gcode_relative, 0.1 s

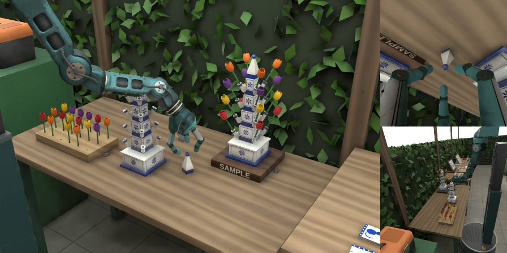R 462 -273 105, 28 4 -96, -12 99 0, 52, tips 0 -34 152, 30 17 153, -30 17 152. Base. Camera -561 -1070 836, 71 54 -45, 60 -80 -1

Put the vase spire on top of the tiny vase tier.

G91 G1 X-0.8 Y-0.3 Z-3.2 A0.0 B0.0 C0.0 S45.3
M100 (thumb) 0.0 4.8 -0.5
M100 (index) -5.0 -2.7 0.0
M100 (middle) 4.7 -2.6 0.0
